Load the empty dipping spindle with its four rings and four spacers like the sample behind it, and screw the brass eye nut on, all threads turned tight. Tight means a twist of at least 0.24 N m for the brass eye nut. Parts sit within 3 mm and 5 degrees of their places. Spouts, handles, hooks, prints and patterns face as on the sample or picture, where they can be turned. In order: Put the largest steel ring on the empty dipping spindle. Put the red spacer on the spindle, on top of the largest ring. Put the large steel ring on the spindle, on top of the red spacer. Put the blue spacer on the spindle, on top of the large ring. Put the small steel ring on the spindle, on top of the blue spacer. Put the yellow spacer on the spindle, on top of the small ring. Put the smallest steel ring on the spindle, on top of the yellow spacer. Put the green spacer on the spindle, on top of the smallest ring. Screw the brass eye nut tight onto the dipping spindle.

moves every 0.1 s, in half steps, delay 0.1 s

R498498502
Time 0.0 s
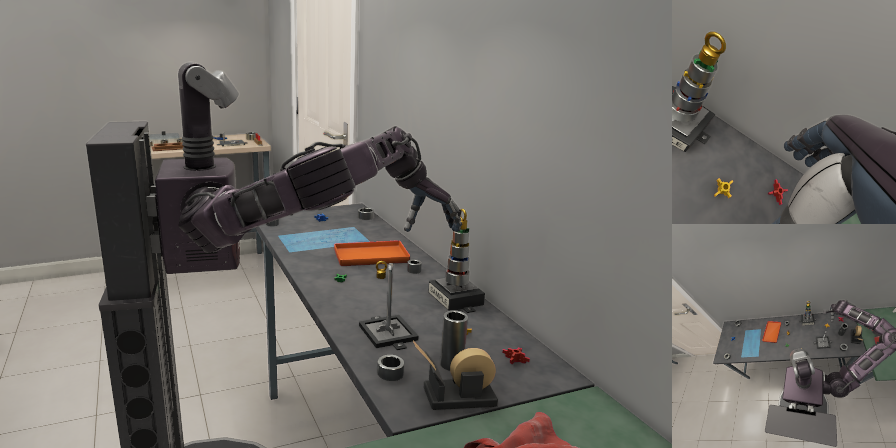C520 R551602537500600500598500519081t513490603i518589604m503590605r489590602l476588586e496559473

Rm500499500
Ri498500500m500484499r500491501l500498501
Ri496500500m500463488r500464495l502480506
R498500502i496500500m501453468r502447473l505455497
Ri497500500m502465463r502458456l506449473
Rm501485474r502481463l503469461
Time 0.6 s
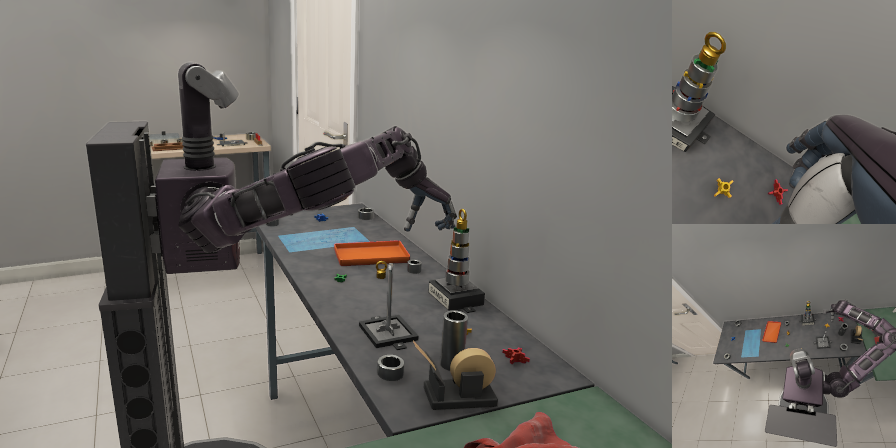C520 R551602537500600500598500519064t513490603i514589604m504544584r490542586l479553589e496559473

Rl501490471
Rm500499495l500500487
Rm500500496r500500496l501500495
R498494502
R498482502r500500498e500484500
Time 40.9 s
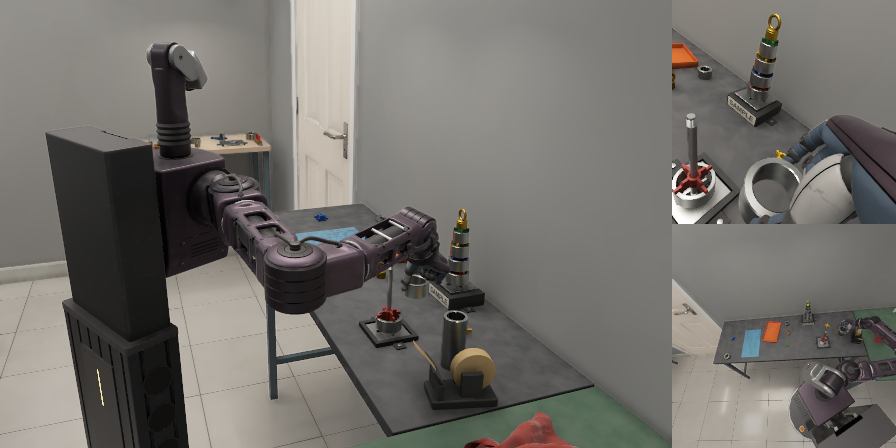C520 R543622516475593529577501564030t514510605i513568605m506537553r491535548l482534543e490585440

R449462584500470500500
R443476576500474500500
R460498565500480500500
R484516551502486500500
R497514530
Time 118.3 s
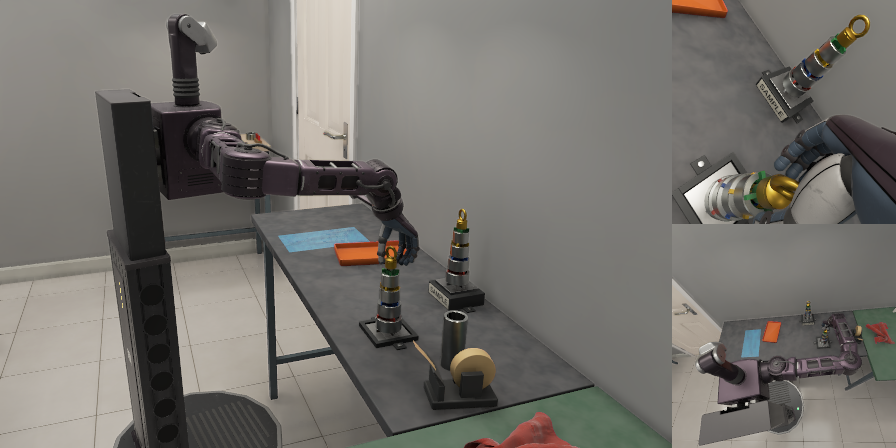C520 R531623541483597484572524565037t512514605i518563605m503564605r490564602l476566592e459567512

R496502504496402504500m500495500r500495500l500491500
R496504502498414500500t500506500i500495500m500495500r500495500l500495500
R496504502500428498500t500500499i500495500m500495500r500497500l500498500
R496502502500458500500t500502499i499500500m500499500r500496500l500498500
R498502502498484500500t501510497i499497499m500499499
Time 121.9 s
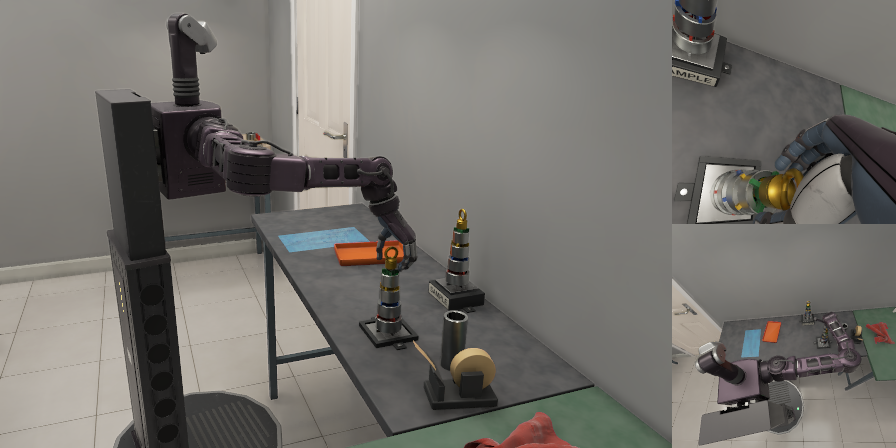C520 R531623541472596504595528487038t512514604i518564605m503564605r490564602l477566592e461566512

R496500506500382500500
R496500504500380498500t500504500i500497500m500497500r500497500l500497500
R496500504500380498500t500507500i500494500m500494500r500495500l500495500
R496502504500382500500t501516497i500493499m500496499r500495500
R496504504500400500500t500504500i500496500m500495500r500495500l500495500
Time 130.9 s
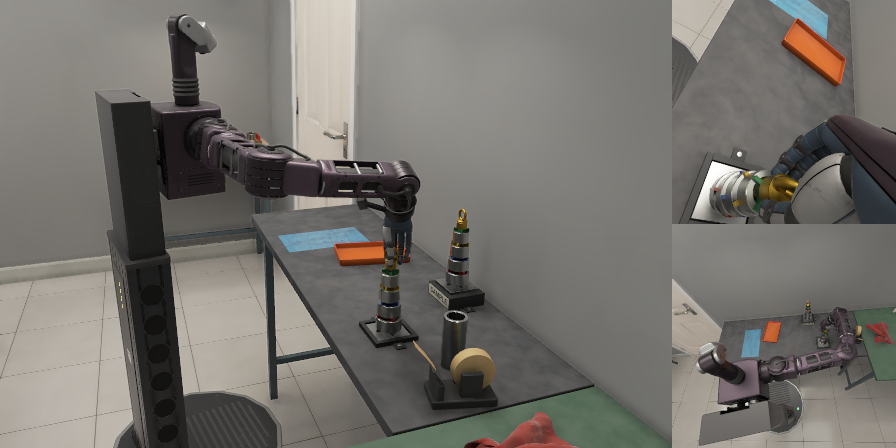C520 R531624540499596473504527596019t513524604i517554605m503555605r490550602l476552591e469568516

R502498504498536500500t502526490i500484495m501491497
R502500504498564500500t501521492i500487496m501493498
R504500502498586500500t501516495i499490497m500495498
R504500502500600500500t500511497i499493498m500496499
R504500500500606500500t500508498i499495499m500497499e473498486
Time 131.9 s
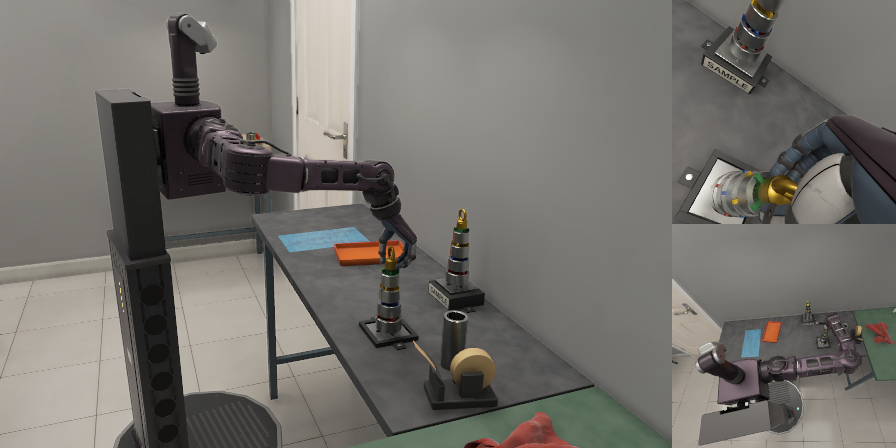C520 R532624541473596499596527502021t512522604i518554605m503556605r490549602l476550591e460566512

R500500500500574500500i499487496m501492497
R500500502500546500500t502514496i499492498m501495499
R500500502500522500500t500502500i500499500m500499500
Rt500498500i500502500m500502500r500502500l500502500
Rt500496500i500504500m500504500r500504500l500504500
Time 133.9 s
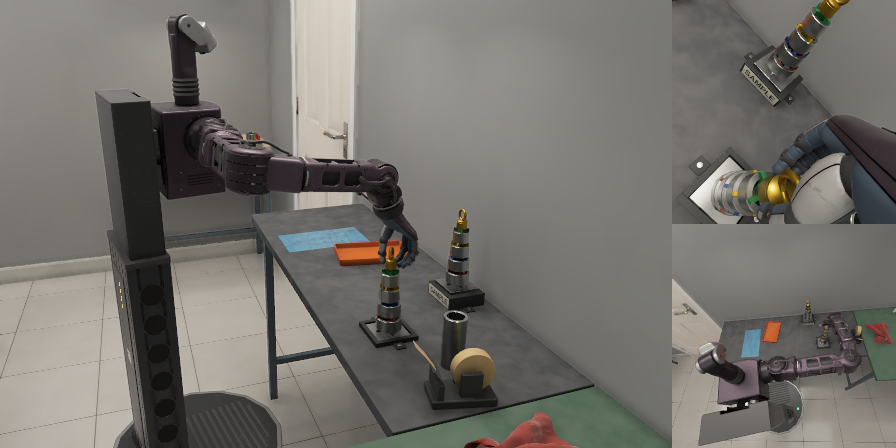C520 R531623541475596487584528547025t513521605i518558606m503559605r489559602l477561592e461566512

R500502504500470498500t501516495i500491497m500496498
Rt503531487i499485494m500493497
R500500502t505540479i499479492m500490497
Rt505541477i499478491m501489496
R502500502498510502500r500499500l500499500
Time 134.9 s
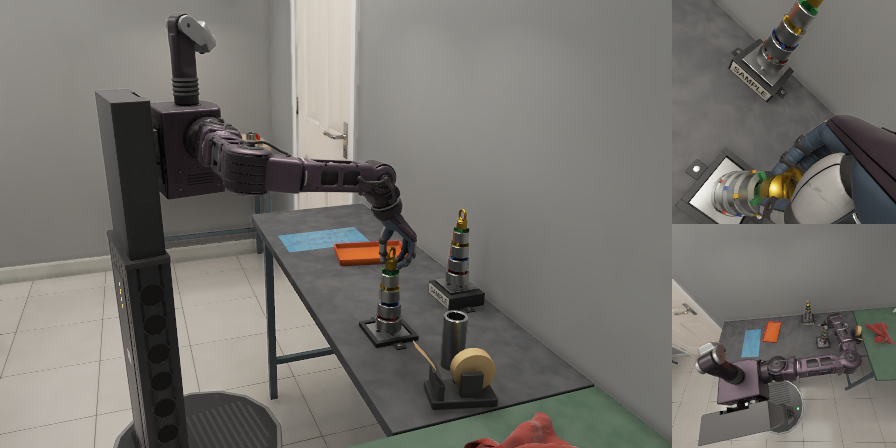C520 R531624541473596494593527524019t513524604i518555605m503557605r490552602l477553592e460566512

R502500500498588502500t500517495i499492498m501495499e510506503
R502502498500588502500t501514495i499493498
R502502498500582500500t503514496
R500502498498564500500t504516495
R500500500500544502500t502510498i499496499m500497499
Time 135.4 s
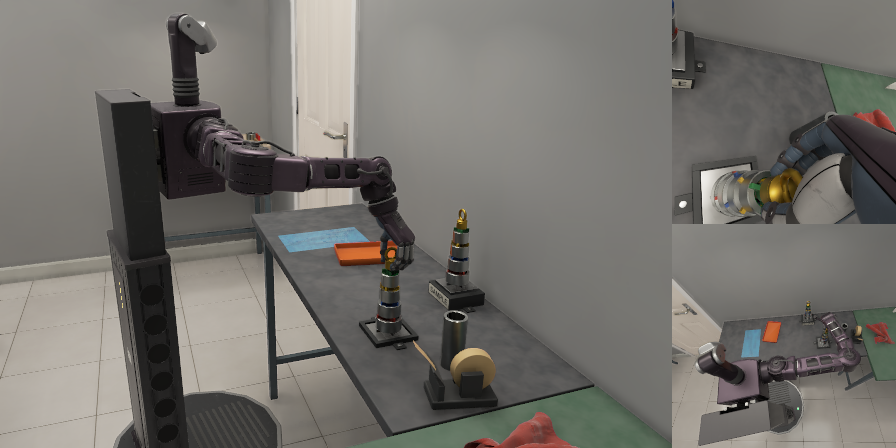C520 R532624541477596514584527453020t510523604i518555605m504557605r490552602l477553592e462566513

R500500500500520502500t500502500i500499500m500499500
Rt499498500i500502500m500502500r500502500l500502500
R498500502t499497499i500504500m500504500r500504500l500504500
Rt500492499i500508500m500509500r500512500l500511500
Rt501493500i500508500m500506500l500511500
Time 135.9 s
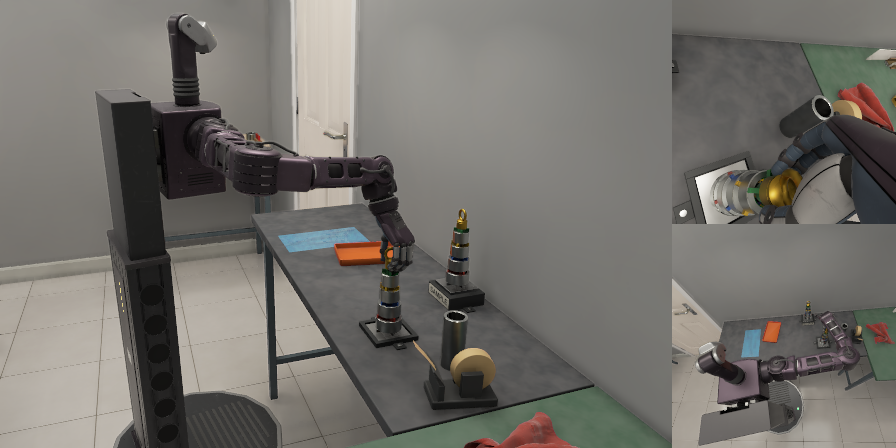C520 R532624541478596517576528442026t510520604i518558605m504560605r489555602l477556592e464566514

Ri500505500m500503500r500508500
Rt502499500
R500498502500494500500t501500500i499500500
R500498504500478500500
R500496504500456500500
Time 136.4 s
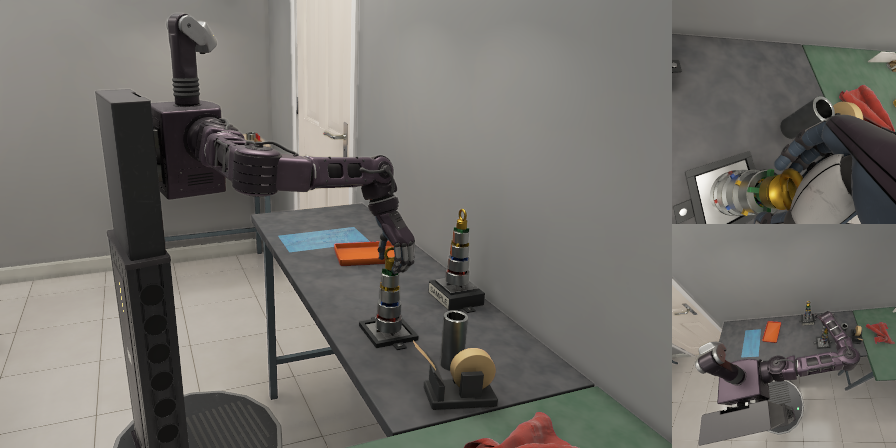C520 R532624541477596516579528445037t512514604i518564605m504564605r489565602l477566592e464566514

R499494506500428500500
R498494504500410500500
R498496504500406498500e487506493
R498498506500404498500
R498498506500402500500
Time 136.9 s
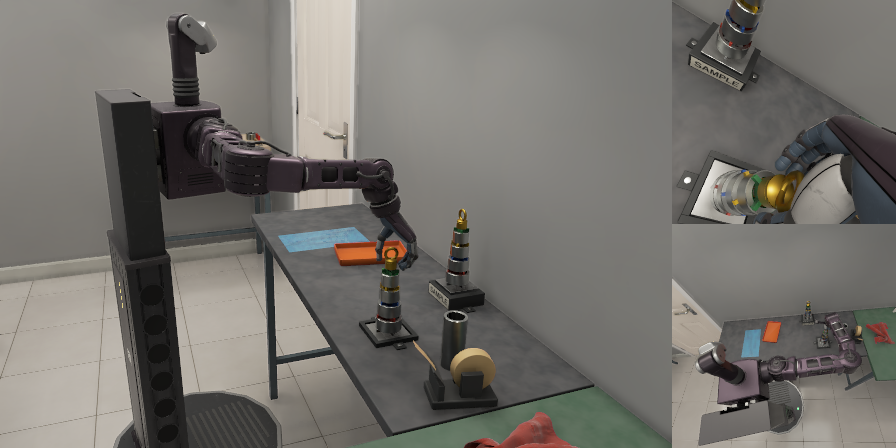C520 R531623541473596497596527510038t512514604i517564605m504564605r489565602l477566592e460566512

R496500504500402500500
R496500504500402500500
R496500504500402500500t501509500i500491500m500491500r500495500l500495500
R496500504500402500500t501508499i500497500m500498500
R496502502500408500500t500501500m500498500r500498500l500498500
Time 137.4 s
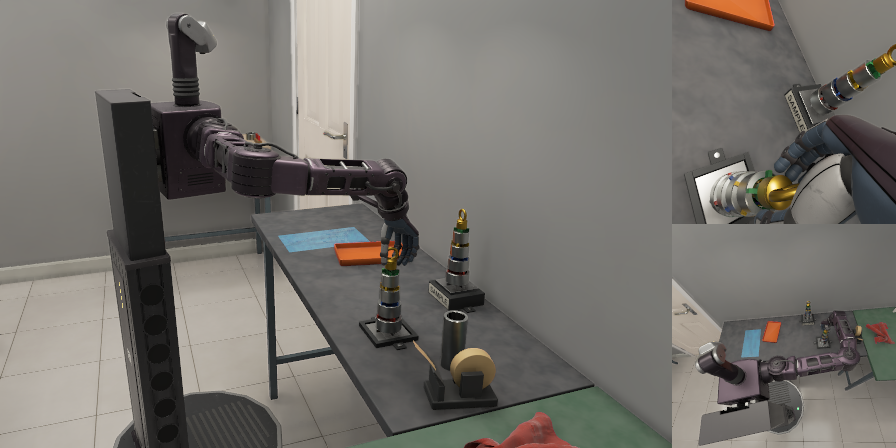C520 R531623541485596477551527581029t512518604i517560605m504560605r489562602l477563592e463567513

R498504502500420498500t500502500i500496500m500495500r500495500l500495500
R498504502498442498500t500497501i500496500m500495500r500495500l500495500
R498502502498470500500i500496500m500495500r500495500l500495500
Rt501509498i500496499m500498499r500495500l500496500
Rt502526492i500489497m500495498
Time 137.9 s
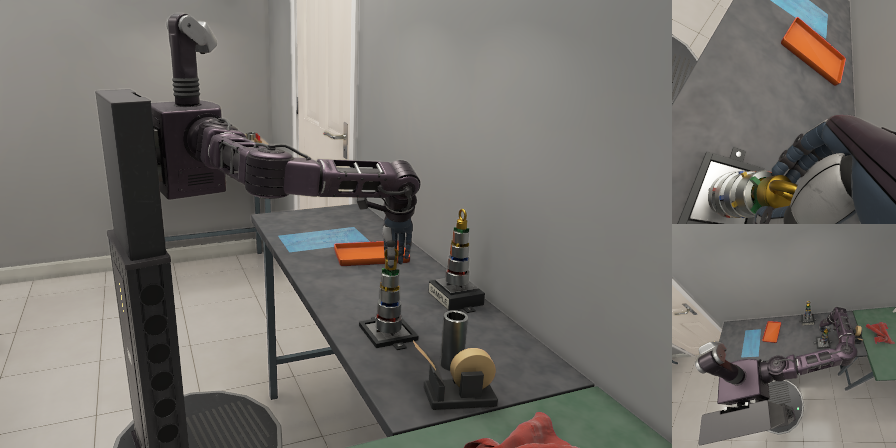C520 R531624541499596473503527596025t513518605i517556605m504555605r489555602l477557592e469568516

Rt504536484i500483493m500492496
Rt504535484i499482493m500490496
R500500504500502500500t504537480i498480491m501487494
R502498504500522500500t503534482i498482493m501488495
R502498502498550500500t502530485i501483494m501489496
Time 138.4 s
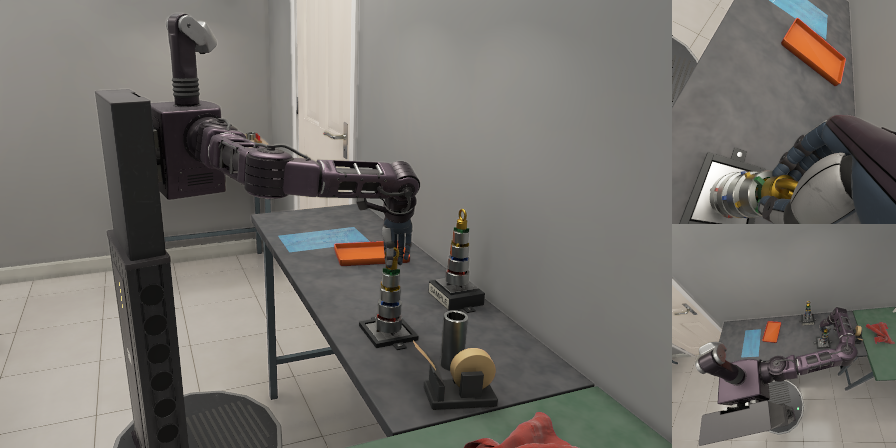C520 R531624541498596473506527596017t515526603i515554604m503556604r489552602l477555592e469568516

R504498500498578500500t500526488i503486495m501490496
R504498500498600500500t499522491m501491497e469496483
R504498500498612500500t498519493i499489497m501491497
R504498500498616500500t497517493i499491497
R504498498500614500500t497516494i499492498m500492498
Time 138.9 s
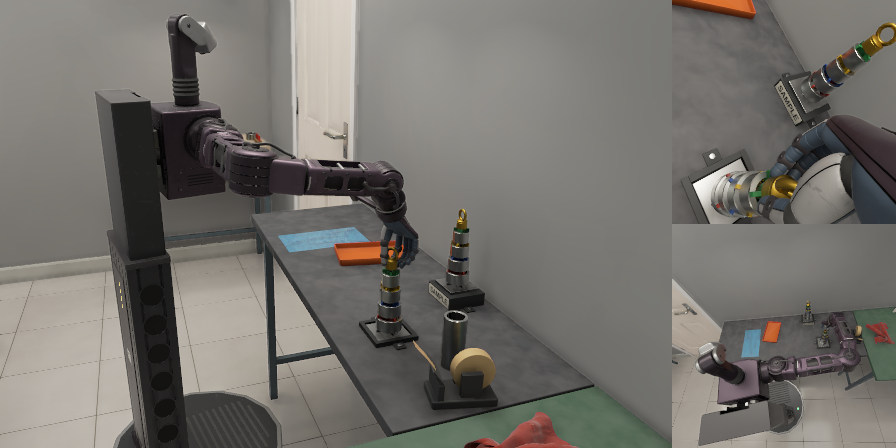C520 R531624541479596483575528560017t515525604i518553604m504556605r489552602l477555592e462567513

R504498498500614500500t498515495i499493498m500493498e496498498
R504498498500616502500
R502498498500612500500
R500498498500590500500t500520493i499489497m501489497r500496500l500496500
R498498498500562500500t500518494i499491497m501490497r500497500
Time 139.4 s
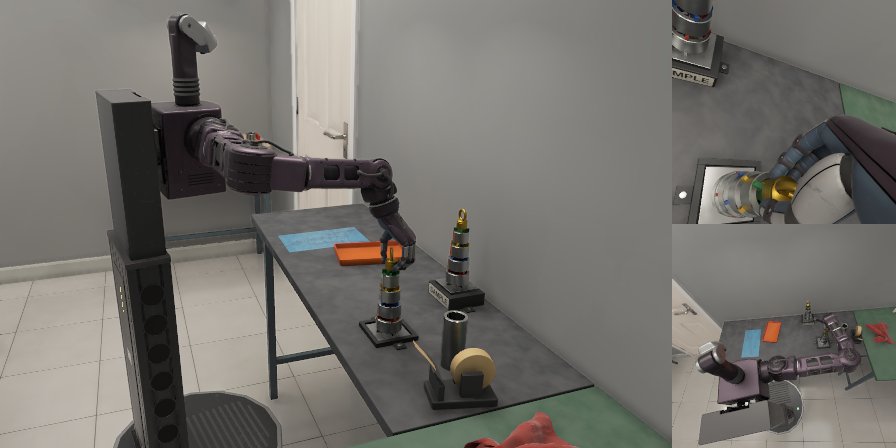C520 R532624541474596509591527468018t513524604i518553604m503556605r489552602l476554592e461566513

R498498500500532500500t500508498i500496499m500496499r500499500l500499500
Rt500499500i500501500m499501500r500503500l500504500
R496498502500502502500t500498500i500504500m500504500r500506500l500506500
Rt500496500i500505500m500505500r500507500l500507500
Rt499492500i500509500m500508500r500510500l500511500
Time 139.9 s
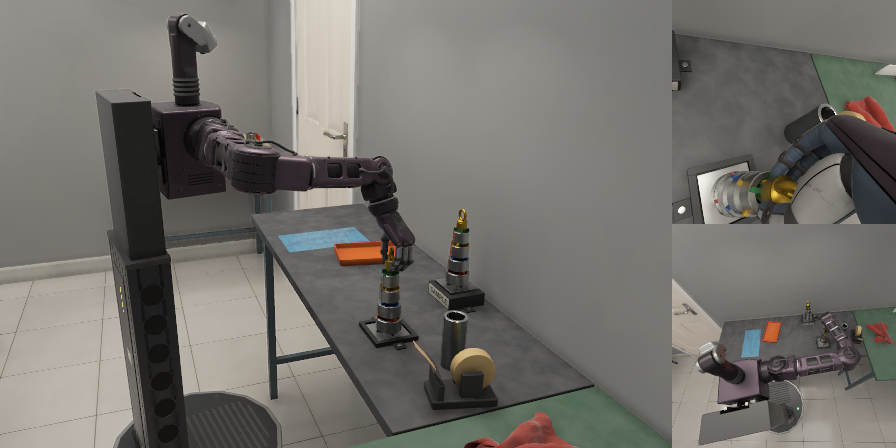C520 R532624541477596514582527449023t513521604i518556605m503559605r489554602l476556592e463566513

Ri500509500m500505500r500510500
Rt500496500i500505500m500502500
hold
R500498502500486500500
R500496504500468500500l501500500
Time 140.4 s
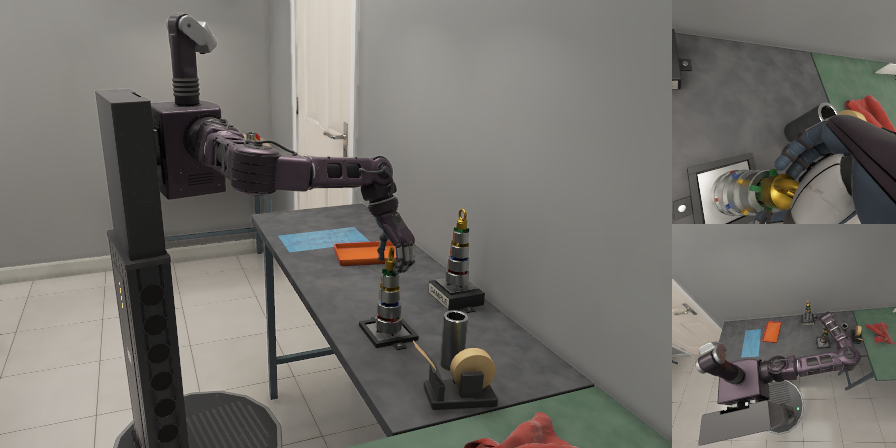C520 R532624541476596514582527450037t513515604i518564605m503564605r489565602l476566592e463566513

R498494504500446500500e487504493
R498494504502430500500
R500496504502422500500
R498498506500420500500t500503500i500498500m500497500r500496500l500497500
R498500504500420498500t500506500i500494501m500495500r500494500l500495500
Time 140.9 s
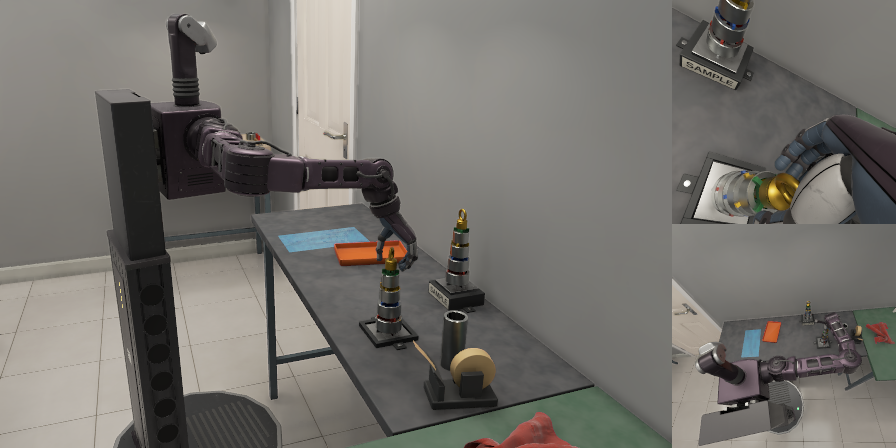C520 R531623541472596499596528503037t513515604i518564605m503564605r489565602l477566592e461566512

R498500504500420498500t501515497i499493499m500496499l500495500
R498502504498424500500t500504500i500496500m500495500r500494500l500495500
R498504504498434500500t500497500i500496500m500496500r500495500l500495500
R500504504500458500500t499496501m500496501
R500502502500482500500t499500500i500498500m500500501r500497500l500497500
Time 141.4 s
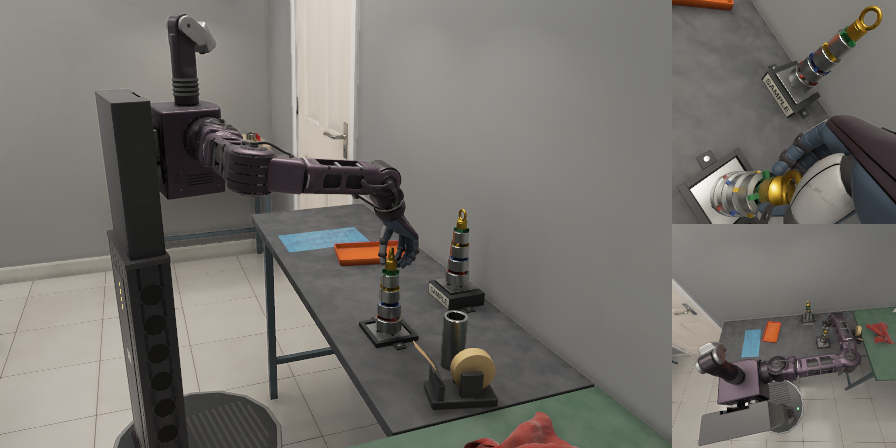C520 R531624541479596482574527561024t513520604i518557605m503557605r489556602l477558592e462566513

Rt501518496i500493498m500497499l500497500
Rt503531489i499487496m500493497r500498500
Rt503531487i499485494m500492496
Rt503531487i499482494m501489496r500497500l500497500
R502500504500510500500t503533484i499480492m501487495
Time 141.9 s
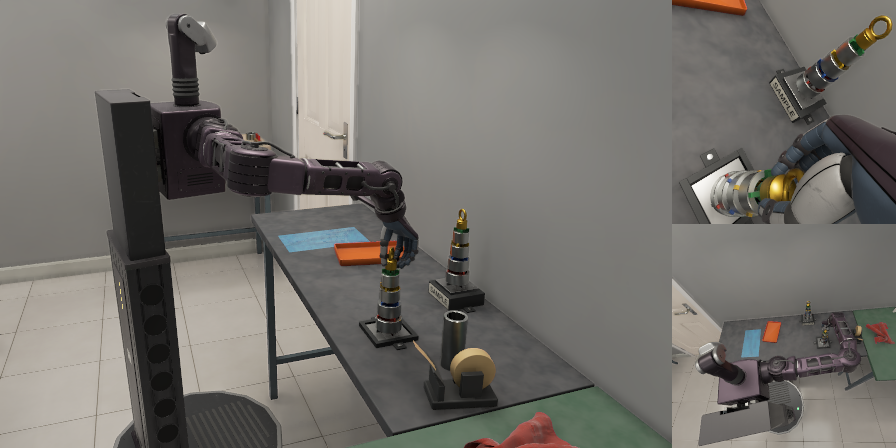C520 R531624541480596482572527564019t514524604i518555605m502556605r489553602l477554592e462566513

R502500502500536500500t503534483i499480492r500497500
R504498502500560502500t503531486i499483494m501489496l500499500
R504498500500576502500t502526489i499486495m502491497e496500498
R504500500498584500500t501521493i499489497m502492498
R502500500498588500500t500516495i499492498m501494498
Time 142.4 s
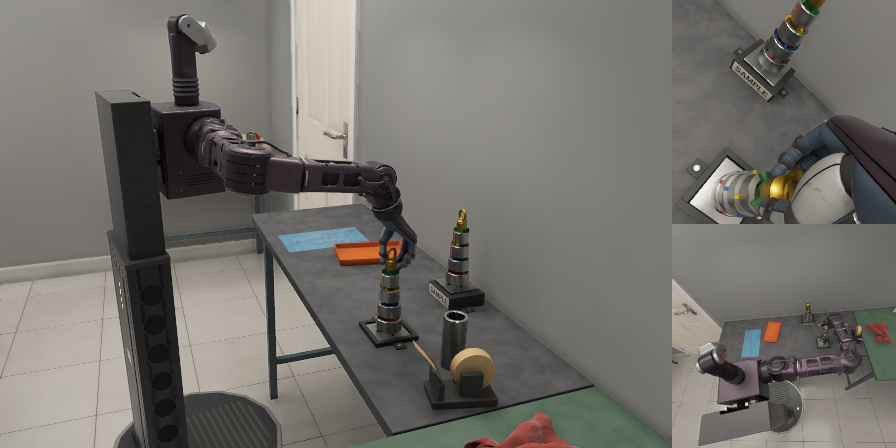C520 R531624541473596493593527525019t514524604i518554605m503556605r489549602l477551592e461566512

R500500500500590500500t499512496i500493498m501494498
R500500498500588500500t499509498i500495499m501495499
R500500498500582500500t500508499
R500500500500564502500t501511497i499493498m501493498
R498500502500542502500t501508498i499496499m500496499
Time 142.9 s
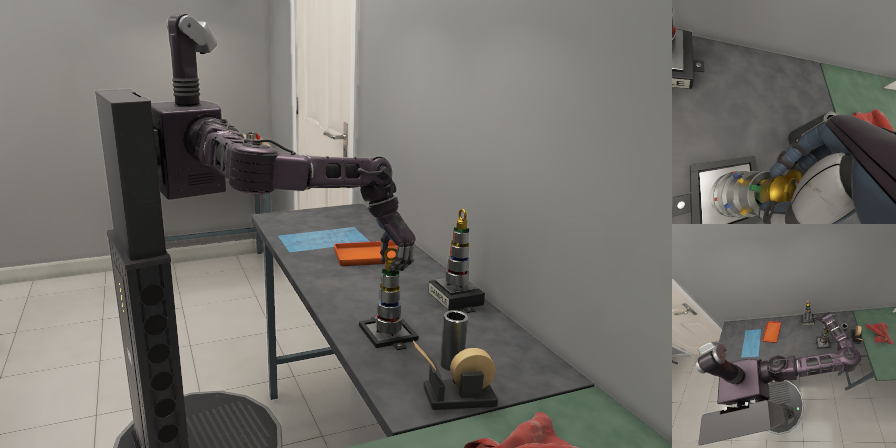C520 R532624541476596513584527453020t512523605i518554605m503557606r489549602l477551592e462565513

R498500502500520500500t500501500i500499500m500499500
Rt500498500i500502500m500502500r500502500l500502500
Rt500496500i500504500m500504500r500504500l500504500
Rt500492500i500508500m500508500r500512500l500509500
Rt501493500i499509500m500507499l500511500
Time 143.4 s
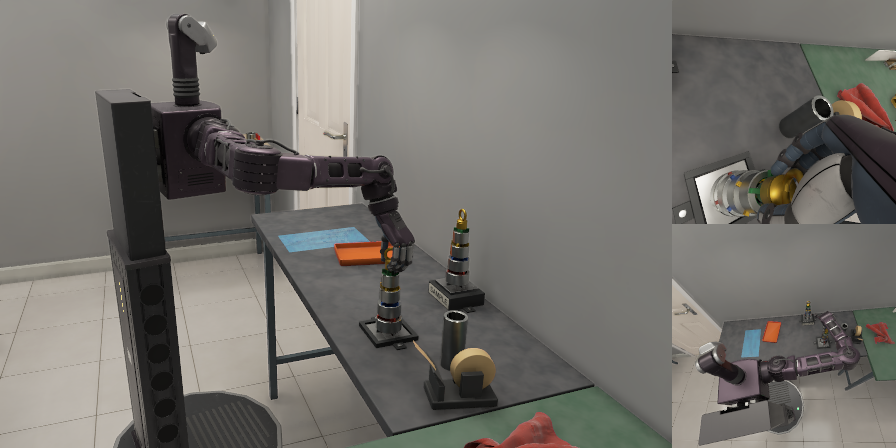C520 R532624541478596516577527442027t512520605i519558605m503560606r489552602l477554592e464566514

Rt501496500i499506500m500503499r500510500l500510500
Ri499502500
hold
Ri500499500
R500498502500494500500
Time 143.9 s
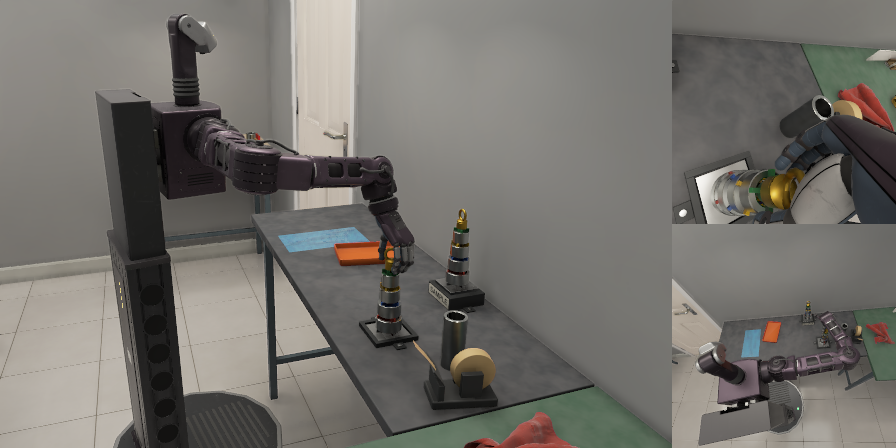C520 R532624541478596516577527442038t513514605i518565605m503565605r489564602l477566592e464566514

R500498504500478500500e494506496
R500496504500456500500
R498494504500430500500
R498494504500412500500
R498496506500404500500
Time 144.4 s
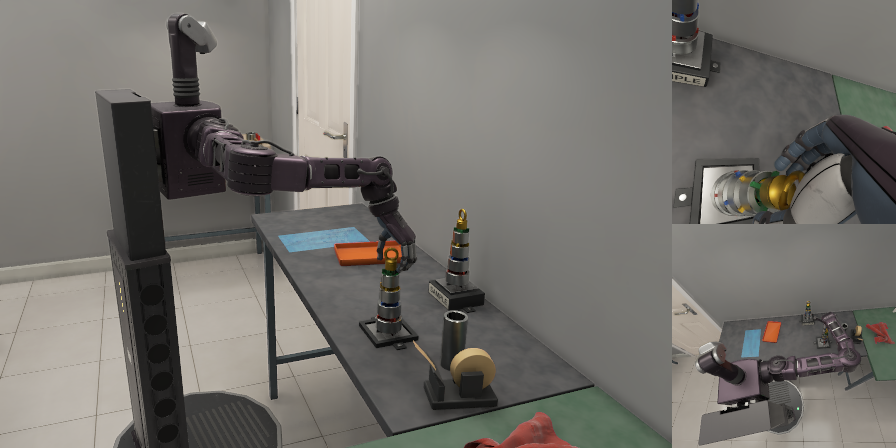C520 R532623541473596507593528476038t513514605i518564605m503565605r489564602l477566592e462566513

R498498506500402500500
R498500504500402500500
R496500504500402500500
R496500504500404500500e518512505
R496500504500402500500t500505500i500495500m500491500r500494500l500491500
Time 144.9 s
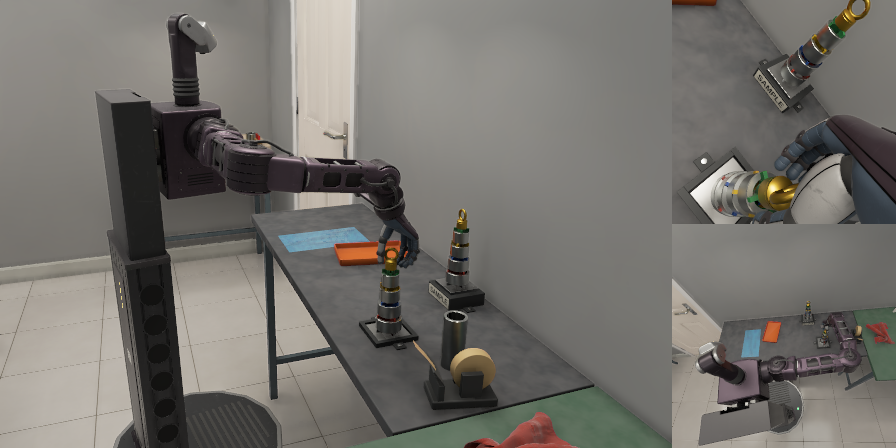C520 R531623541478596483576528558038t513514605i518564605m503565605r489564602l477566592e461566513

R496500504500402498500m500490500
R496502502500408498500t500505500i500495500m500495500r500494500l500496500
R498502502500422500500t500505500i500494500m500496500r500495500l500497500
R498504502498444500500t500504500i500495500r500496500
R498502502498470500500t500502500i500498500m501499500r500494500l500495500
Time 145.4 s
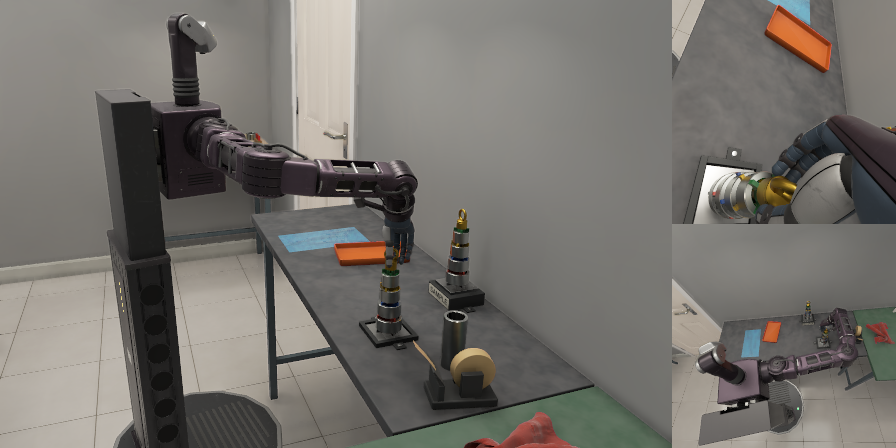C520 R531624541497596473512527596024t513520605i518556606m503555605r489556602l476557592e468568516

Rt501514496i500494498m501497499
Rt502526491i499489496m501494498
Rt502528489i499487495m500493497
R500500504500510500500t502528489i499486495m500490496r500498500l501498500
R502500504500536500500t502526490r500498500l501497500
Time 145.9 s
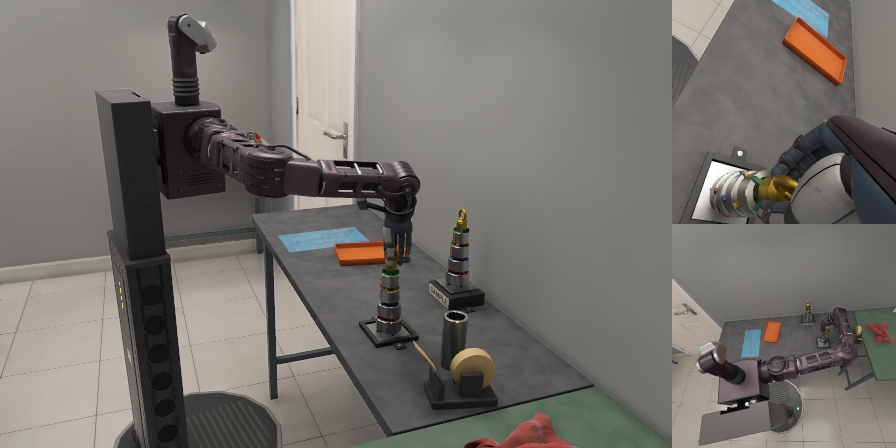C520 R531624540499596473504527596019t514523604i517554605m503555605r489551602l476553592e469568516

R502498504500562500500t501524491i500488496m500491497
R504498502498580500500t501521492i500489497m501492497
R504498502498590500500t500518494i500491498m501494498e473496486
R504498502498596500500t500515495i500493498m501495498
R502498502500596500500t500513497i500494499m500495499
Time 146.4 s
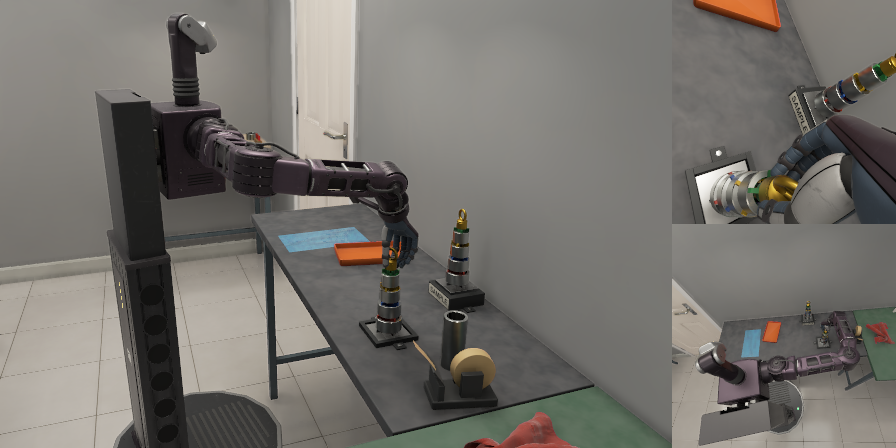C520 R531624541482596479562528573019t513523604i518554605m503555605r489549602l477550592e464567514

R502500500500596500500t500511498i500495499m500496499
R502500500500596500500t501510498i499496499e492502495
R500500500500596500500t501508498i499497499
R500500500500598500500t501506499i500498500m500497499
R500500498500598502500t502505499
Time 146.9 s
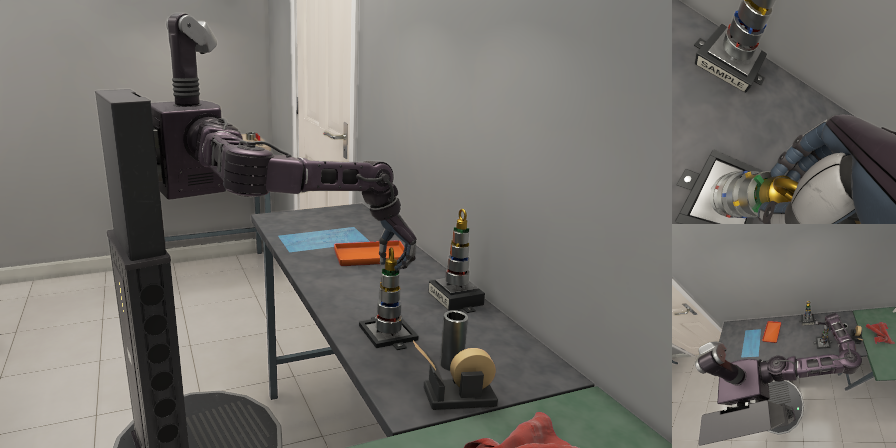C520 R532624541473596500596527499020t512522605i518555605m503555606r489549602l477550592e460566512

R498500500500588502500t502506498i500497499m500495498
R498500502500568502500t502506499m500496499
R498500502500544500500t501503499i500498499m500498499
R498500502500522500500t499500500i500500501m500499500
Rt500498500i500502500m500502500r500502500l500502500
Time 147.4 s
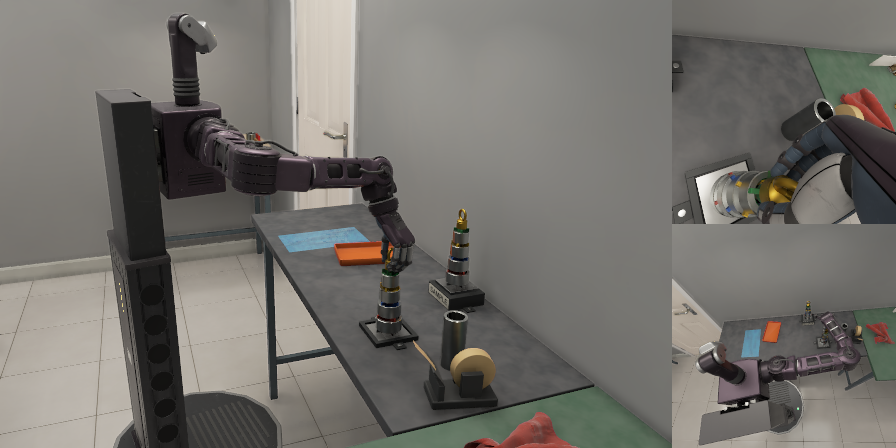C520 R532624541478596516578527443021t513522605i518555605m503556605r489549602l477550592e463566514

Rt500496500i500504500m500504500r500504500l500504500
Rt500492500i500509500m500508500r500512500l501509500
Ri500509500m501508500r500510500l500513500
Rt500496500i500506500m501504500r500510500l500512500
Rt500499500
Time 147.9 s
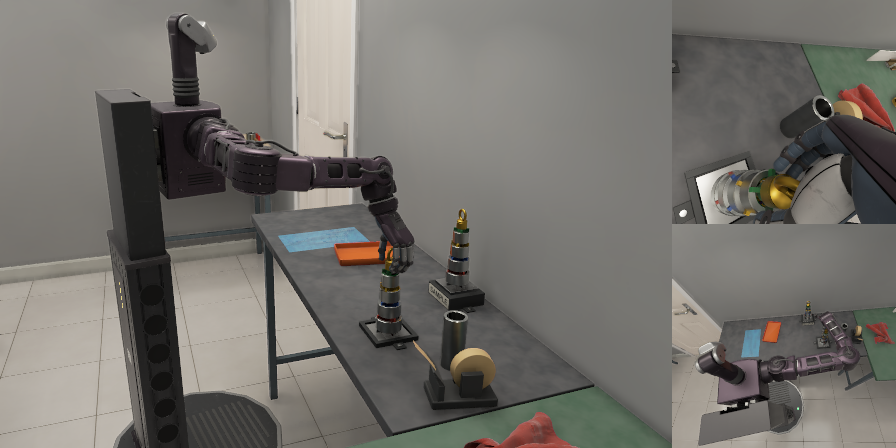C520 R532624541478596517577527442038t512514605i518564606m503565606r489560602l478562592e464566514

Ri500499500
Rt500501500
R498498504500492500500
R500496504500476500500
R500496504500458500500
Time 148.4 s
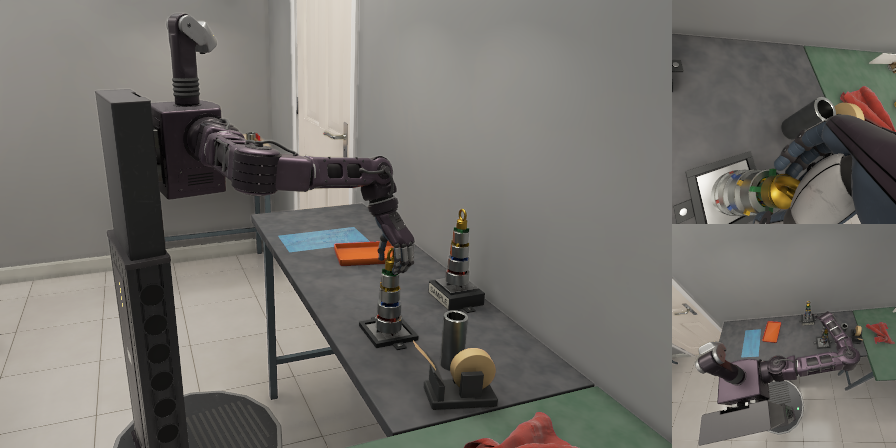C520 R532624541477596516579527446037t512514605i518564606m504565606r489564603l477567592e464566514

R498494504500438500500
R498494504500424500500t500505500i500494500m500494500r500494500l500492500
R498498504500418500500l500490500
R498502504500420500500t500505500i500494500m500494500r500494500e496506498
R500504504500428500500t500505500i500494500m500494500r500495500
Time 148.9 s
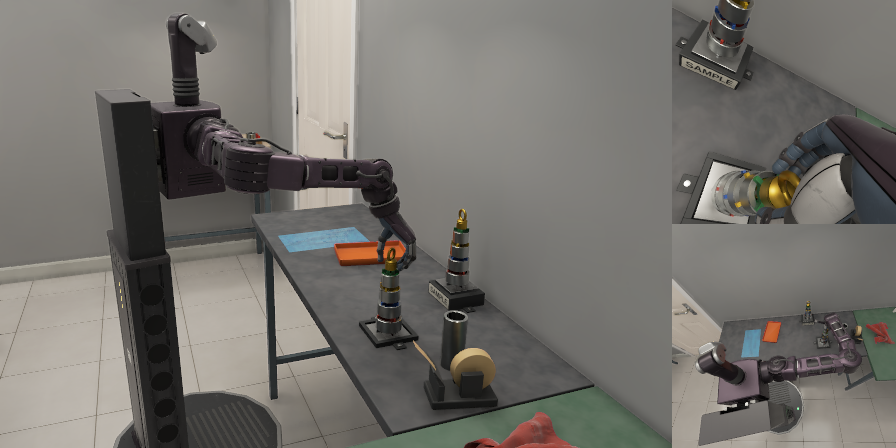C520 R531624541472596499596528503028t512518605i518559606m504560606r489559603l477559592e461565512

R500504504500446500500t500504500
R498502504500472500500t500503499i499497499m500498499r500495500l500497500
Rt502520493i499490496m500495497r500495500l500495500
R498500502t504533485i499483493m500491496
Rt503532486
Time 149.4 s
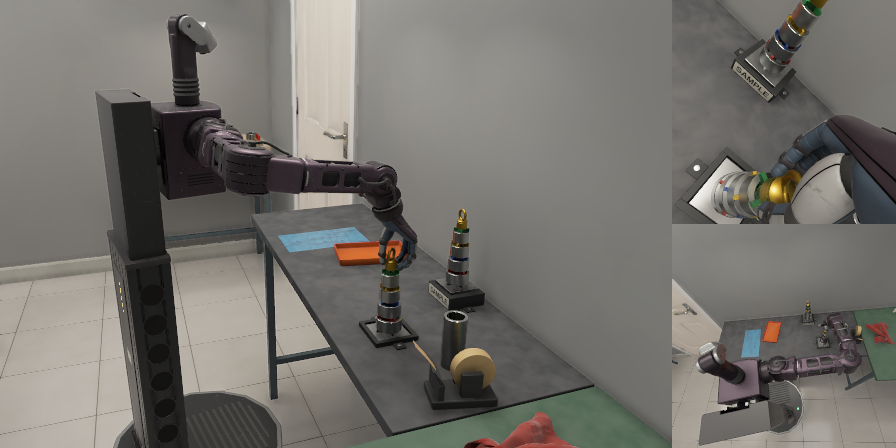C520 R531624541474596491590528533020t513523604i518554605m503556605r489552603l477553592e461566512

R500498502498510500500t501523491i499487496m500493498
R502498500498534500500t500523490i499487495m501492497
R502498498500558500500
R502498498500574500500t499522491i500487496
R500498496500580502500t498516494i500491497m500494498
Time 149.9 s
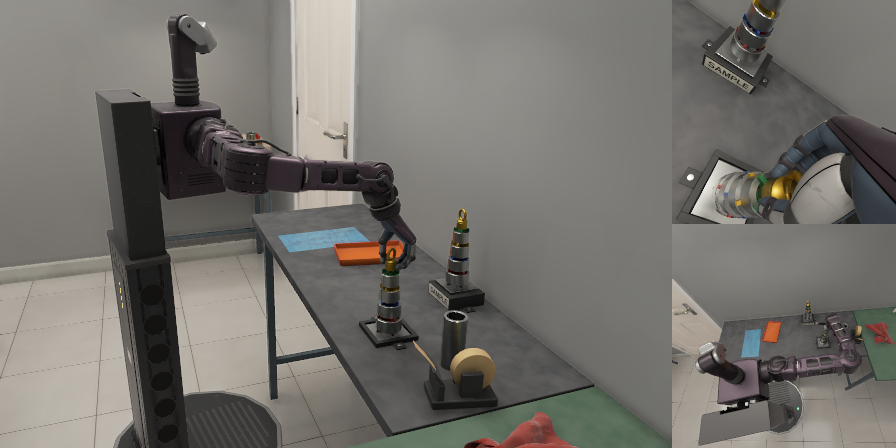C520 R531624541473596499596527505018t515525604i517553604m503556605r489551603l477552592e460565512

R500498498500582502500t497512497i500493499m500495499
R500498498500576500500
R498498498500560500500t498511497i499494499
R496498498500542502500t500507498i500497499m500497499
R496498500500520502500t501501500i500500499m500499500
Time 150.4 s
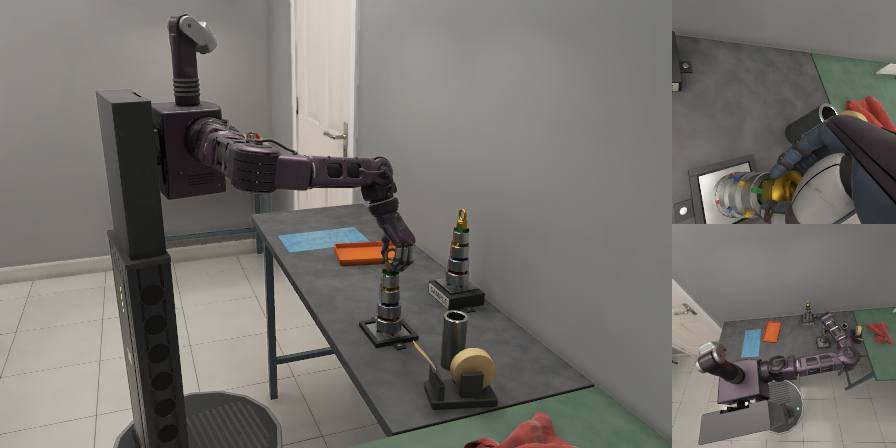C520 R532624541478596516580527446019t512523604i518553605m503557605r489551603l477552592e463565513

R496500500500506500500t501499500i500502500m500502500r500502500l500502500
Rt500497500i500504500m500504500r500504500l500504500
Rt500492499i500508500m500508499r500512500l500509500
R500498504t500491500i500509500m500506500r500512500l500510500
Rt500495500i499506500m500503500l500510500
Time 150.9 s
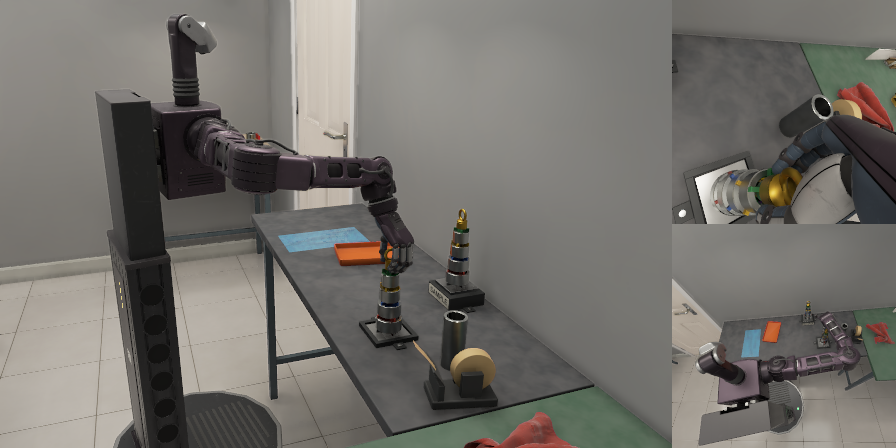C520 R532624540478596517576527442031t513517604i518560605m503563605r489559603l477558592e464565514

hold
R500498502500494500500
R498498504500478500500e494506496
R498496504500456500500
R500494504500428500500
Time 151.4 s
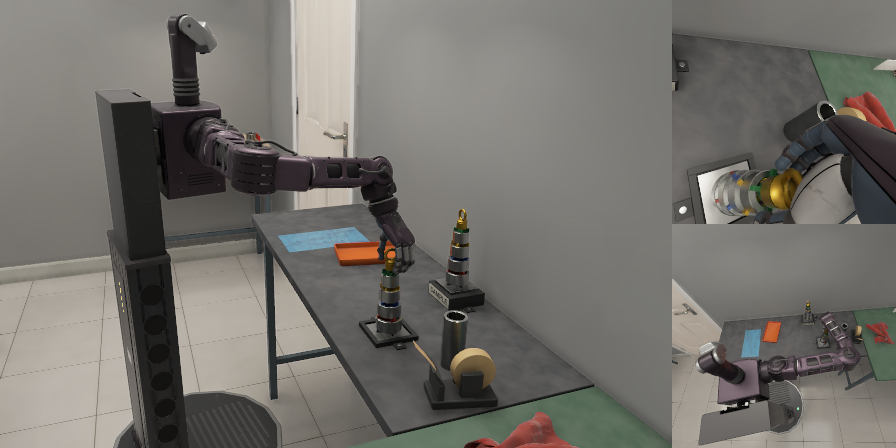C520 R532624541476596514583528451038t513514604i517564605m503564605r489565603l477566592e463566513

R498494504500410500500
R498496506500404500500
R498498506500404500500
R498500504500402500500
R498500504500402500500
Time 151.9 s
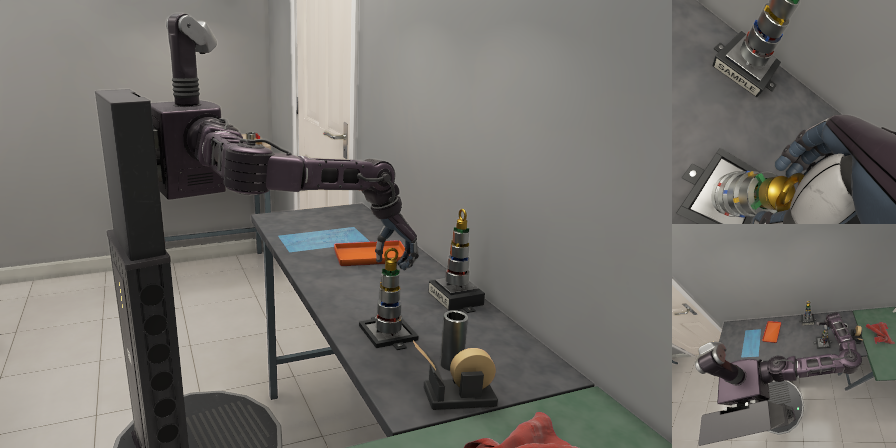C520 R531623541473596492592528528038t513514604i517564605m503564605r489565603l477566592e460565512

R496500504500404498500
R496498504500402498500t500506500i500491500m500491500r500494500l500493500
R496500502498402500500i500490500m500490500l500490500
R496502502498408500500i500495500m500495500r500494500
R496504502500420500500t500504500i500496500m500496500r500494500
